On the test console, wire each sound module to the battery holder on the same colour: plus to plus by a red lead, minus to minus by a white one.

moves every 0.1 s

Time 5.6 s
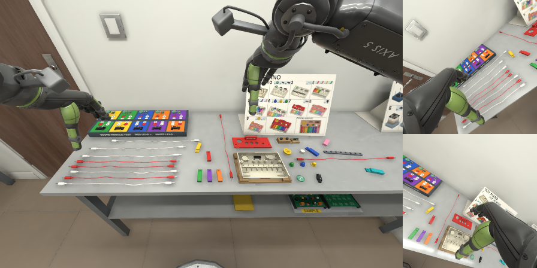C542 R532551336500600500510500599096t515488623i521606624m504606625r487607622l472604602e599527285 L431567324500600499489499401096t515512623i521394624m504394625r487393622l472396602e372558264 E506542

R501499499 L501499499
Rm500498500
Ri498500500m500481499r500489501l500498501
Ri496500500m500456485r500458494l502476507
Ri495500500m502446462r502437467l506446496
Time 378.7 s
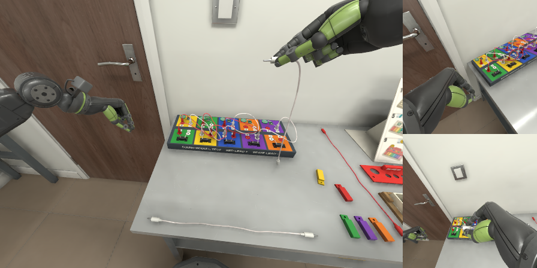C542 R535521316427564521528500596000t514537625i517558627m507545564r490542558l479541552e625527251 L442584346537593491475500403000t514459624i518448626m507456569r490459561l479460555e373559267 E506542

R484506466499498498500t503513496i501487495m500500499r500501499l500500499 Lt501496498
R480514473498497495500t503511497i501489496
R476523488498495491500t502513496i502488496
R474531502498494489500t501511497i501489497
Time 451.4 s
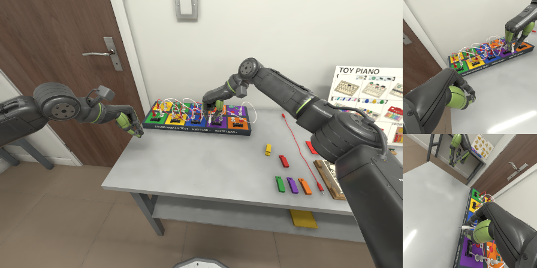C542 R511590371492600505403491523000t515536624i517557626m507545564r490542557l478541552e575555302 L448588345537593494485500401000t514462624i518451625m506456570r490459562l479460556e374553267 E506542

R550491528529488493500 L482481506501527501500
R550491529529488493500 L489487503501517500500r500500499
R548496527528489493500
R540506522523491494500
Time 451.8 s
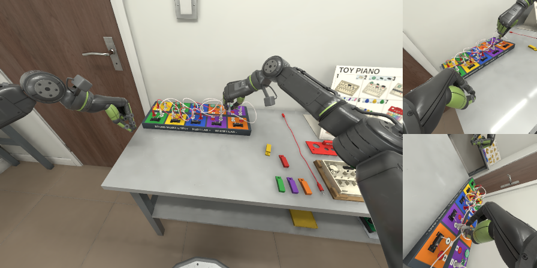C542 R532588385498590544400495504000t515536624i517557626m507545564r490542557l478541552e585557299 L444584346535593487465500406000t514462624i518451625m506456569r490459561l478460555e374552267 E506542

R530517516517493496500
R516525509509496498500t501509498 Lt500496499i500498500
R506526502t501508498 Li500498500
R500516499e501505499 Li500498500
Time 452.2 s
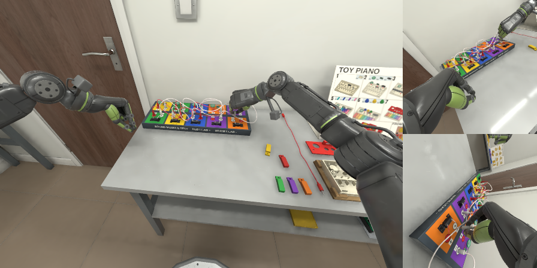C542 R538598389498584554400498499000t514536625i517557626m507545564r490542557l478541552e589564297 L444584346535593487465500406000t514462624i518451625m506456569r490459561l478460555e374552267 E506542

Rt501509497e501499499 Li500498500
R501499499501500500500 Lt500497498i500498500
Li500498500
R501499499 Lt500496498i500498499
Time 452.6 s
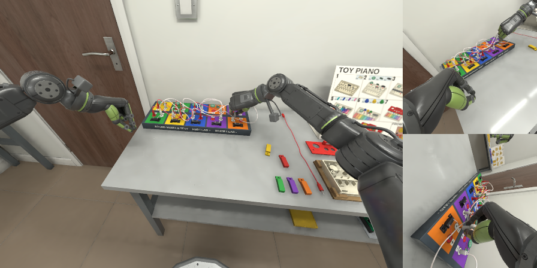C542 R538598389498584555400498499000t514537624i517558626m507545564r490542557l478541552e590564297 L444584346535593487465500406000t514462623i518451625m506456569r490459561l478460555e374552267 E506542

Li500498500
R500490499500500503500 Li500500499
R501479498501500507500 Lt501497499
R500478494501500508500 Lt500504501i499496501m500500502r500500502l501500502
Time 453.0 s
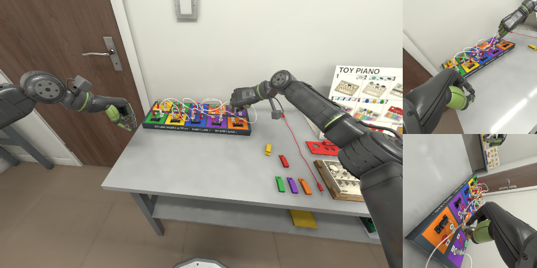C542 R538593389493583555400492499000t514537624i517558626m507545564r490542557l478541552e591563296 L444584346535593487465500406000t514460623i518448625m506456569r490459561l478460555e374552267 E506542

R497485488501500506500 Li499497501m500500505r500501505l500501504
R496499488 Lm500500505l500501504
R498512492 Li500501500
R500520497 Lt501500501i500502500
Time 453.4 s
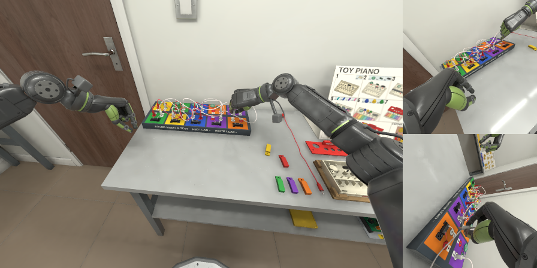C542 R536594385490582556401488499000t514537624i517558626m507545564r490542557l478541552e595565294 L444584346535593487465500406000t514464624i517446626m506456574r490460566l478461560e374552267 E506542

R501520501 Lt501499501
R503514505 Lt501501500i500502499
R504505509 Lt501493498i501509497m500500498r500499498l501500499
R504500508 Lt502487495i502514494m500500497r500500497l501500497
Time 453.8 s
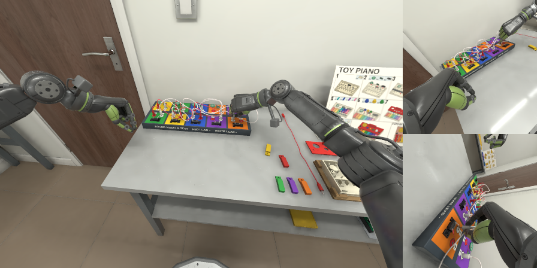C542 R537600388489582556401488499000t514537624i517558626m507545564r490542557l478541552e592569294 L444584346535593487465500406000t515462624i518450625m506456573r490460565l479461559e374552267 E506542

R503498504 Lt502486495i502514494m500500497r500500497
R502499501 Lt501493497i501508497m500500497r500500497l501500497
R501499500 Lt500500499i499500500m500500497r500500497l501499497
Lm500500497r500500497
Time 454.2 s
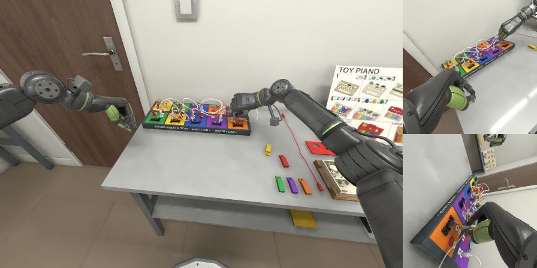C542 R537600389490582556401488499000t514537624i517558626m507545564r490542557l478541552e591568295 L444584346535593487465500406000t515462623i518450625m506456569r491460561l480460555e374552267 E506542

Lt500499500m500500497r499499498l500499499
Ll499499499
R501499499500500501500 Lm500500499
R502501499500500502500 Lt500503501i499497501m500500504r500500504l500501503
R502502499 Lt500499501i499498501m500500508r500501507l501502506
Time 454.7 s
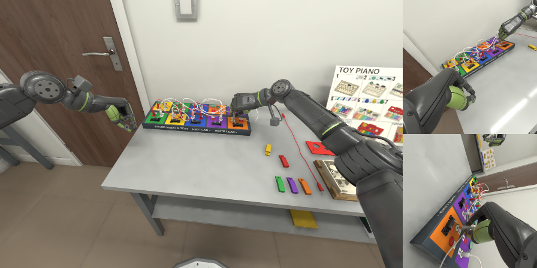C542 R538600389489582556401487499000t514537624i517558626m507545564r490542557l478541552e591569295 L444584346535593487465500406000t514463624i517449625m506456568r490459560l478460555e374552267 E506542

R501502499
R500501499 Lt501496500i500501500m500500503
R500501499 Lt500495500
R501501499 Lt501497499i501505498
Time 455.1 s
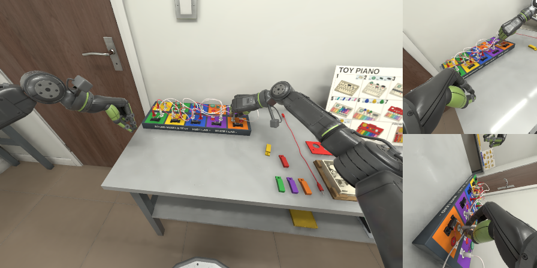C542 R538601389488582556401487499000t514537624i517558626m507545564r490542557l478541552e591570295 L444584346535593487465500406000t515461625i517448626m506456574r490460566l479461560e374552267 E506542

R501500499 Lt502490497i502512496m500500498r500499498l500499498
Lt501493497i501508497m500500497r500500497l501500497
Lt500496499i500504499m500500497r500500497l501500497
Lt500497499i500501499m500500497r500500497l500500497
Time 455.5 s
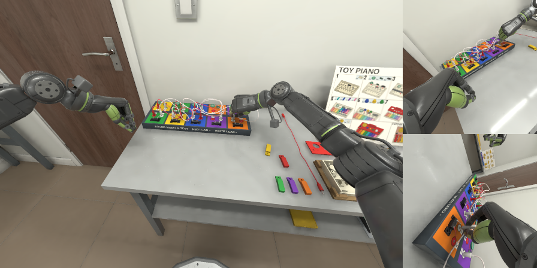C542 R538601389488582556401487499000t514537624i517558626m507545564r490542557l478541552e591570295 L444584346535593487465500406000t514461625i517451625m506456571r490460563l479461557e374552267 E506542

Lt500497499i500499500r500499498l500499499
Lm500500501r500499500l500499501
Lr500500502l500500502
Lt501496499m500500502
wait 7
Lt500497499
hold
hold
hold
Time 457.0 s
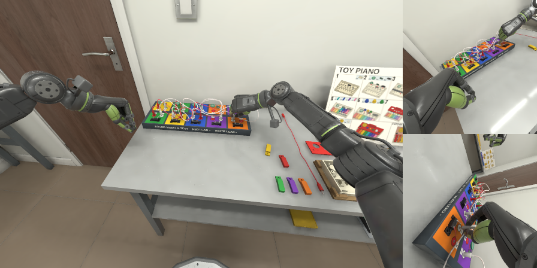C542 R538601389488582556401487499000t514537624i517558626m507545564r490542557l478541552e591570295 L444584346535593487465500406000t514462625i517451625m506456572r490460564l478461558e374552267 E506542

R500500499500502494500t502510497i501489496 Li501499500
R499500499499505488500t502513496i501486495
R499500499499508491500t502514496i502486495m500500499l500501500e502485501 Li500499500
R500501499500509497500r499501499
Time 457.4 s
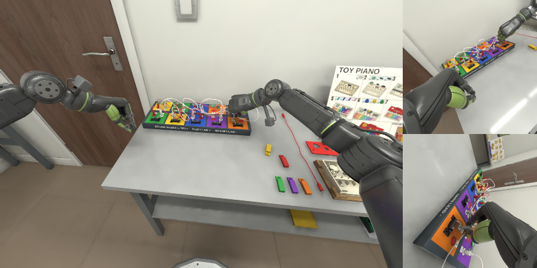C542 R537601389502583555400498507000t514537625i516557626m507545564r490542557l478542551e591566296 L444584346535593487465500406000t514462625i518451625m506456572r490460564l478461558e374552267 E506542

R502501499501509499500t502515495i503485494
R502502499500508500500t503518494i503482493
R502502499500505500500t503520492i503479491
Rt503523491i504477490
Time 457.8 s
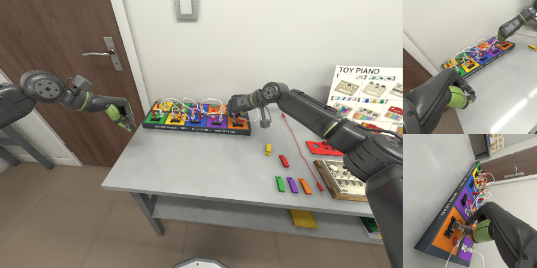C542 R537602389507583555401498516000t515538624i520557626m507545563r489543556l478542551e593564295 L444584346535593487465500406000t514462625i518451625m506456572r490460564l478461558e374552268 E506542

Rt503525489i502474488
Rt504527488i503472486
Rl500500499
R502501499500504500500i505472487
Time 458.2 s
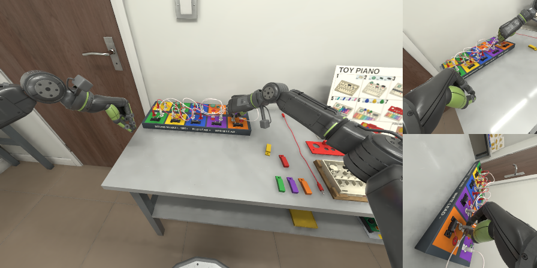C542 R538602389508583555401498517000t514538624i516557626m507545563r489543556l478542551e593564295 L444584346535593487465500406000t514462625i518451625m506456572r490460564l478461558e374552268 E506542

R501502499500510500500
R502503499500513500500
R502504499500514500500
R502504500500511500500
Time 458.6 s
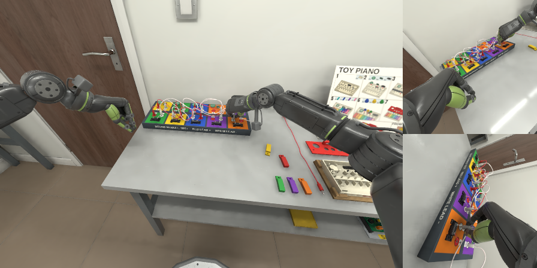C542 R537602389517583553406497534000t514538624i516557626m507545563r489543556l477542551e595562295 L444584346535593487465500406000t514462625i518451625m506456572r490460564l478461558e374552268 E506542

Li500498500
hold
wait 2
R503501499
hold
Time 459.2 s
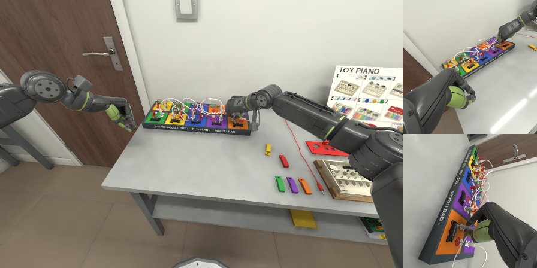C542 R537603389518583553407497537000t514538624i516557626m507545563r489543556l477542551e594562295 L444584346535593487465500406000t514462625i518451625m506456572r490460564l478461558e374552268 E506542

Lt500497498
hold
Lt500496499i500499500m500500499
Rt505528487i506471486l501500500 Lt501495499i501500500m500500498r500499498l501500499
R503502499500496499500t505529486i506470485 Lm500500498l501499498
R503502499499490499500t505530486 Lm500500498r500499498
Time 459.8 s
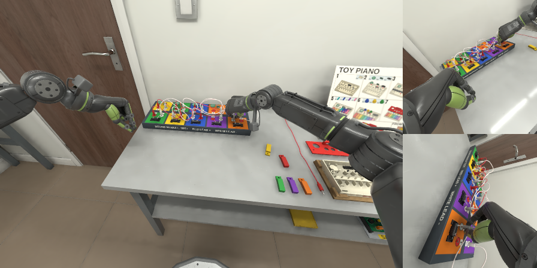C542 R537603389517583553406497534000t514538624i516558626m507545563r489543556l478542551e595562295 L444584346535593487465500406000t514462624i519451625m506456570r490459562l479460557e374552268 E506542

R504503499499486500500
R505504499499484500500 Ll500500499
R505505498499484499500 Lt500496498
R505506499499484499500
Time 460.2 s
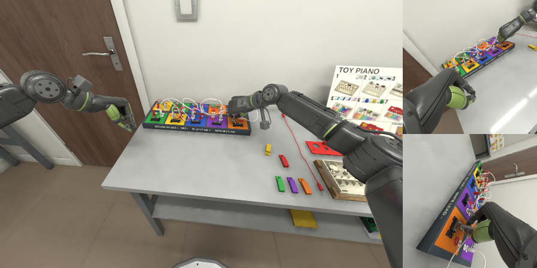C542 R538603389506583555401498514000t514538624i516558626m507545563r489543556l478542551e593565295 L444584346535593487465500406000t514462624i519451625m506456569r490459561l479460555e374552268 E506542

R504505499500489500500
R504505499500495500500 Lm500500499r500500499
hold
Li499499500
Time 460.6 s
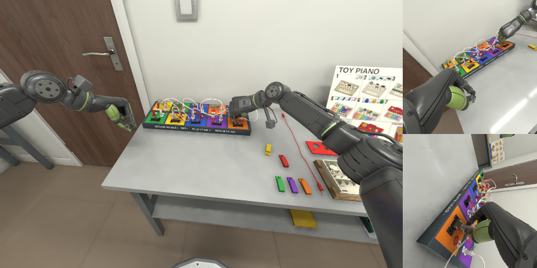C542 R538603389500583556400497504000t513538624i516558626m507545563r489543556l478542551e592567296 L444584346535593487465500406000t514462623i519451625m506456568r490459561l479460555e374552268 E506542

Rt506531485i507467483
R504507500499494499500t506533484i507466482 Li500499500
R506510500499488499500
R507512500499484499500t506533483
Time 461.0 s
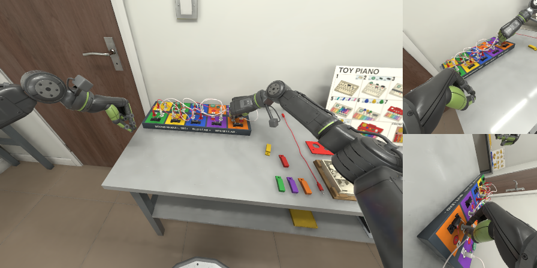C542 R538604390494583556400498492000t513539624i516558626m507545563r489543556l478542551e590567297 L444584346535593487465500406000t514462623i518451625m506456568r490459561l479460555e374552268 E506542

R507514500499483499500
R506514500498488499500
Lt500496499
R505510499499499499500
